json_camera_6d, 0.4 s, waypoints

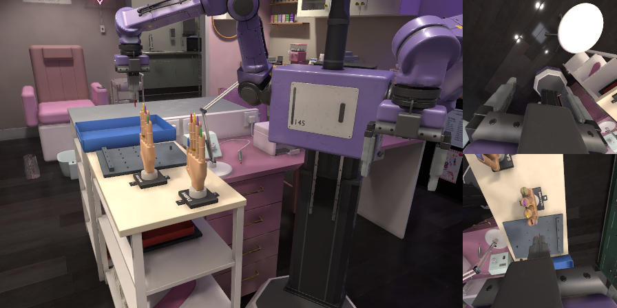R -305 -184 1063, -3 94 35, -88 14 -45, 1. L 288 36 585, -2 94 35, -86 -19 47, 94. Base. Camera 475, 2 -94 -35
{"right": {"position": [-0.305, -0.184, 1.063], "rotation": [0.471, 0.318, -0.823, -0.882, 0.141, -0.450], "gripper": 0.001}, "left": {"position": [0.288, 0.036, 0.585], "rotation": [-0.507, 0.288, -0.813, -0.862, -0.192, 0.469], "gripper": 0.094}, "base": [0.000, 0.000, 0.000]}

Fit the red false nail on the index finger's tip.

{"right": {"position": [-0.280, -0.184, 1.040], "rotation": [0.474, 0.311, -0.824, -0.880, 0.149, -0.450], "gripper": 0.000}, "left": {"position": [0.288, 0.036, 0.585], "rotation": [-0.507, 0.288, -0.813, -0.862, -0.193, 0.469], "gripper": 0.094}, "base": [0.000, 0.000, -0.001]}
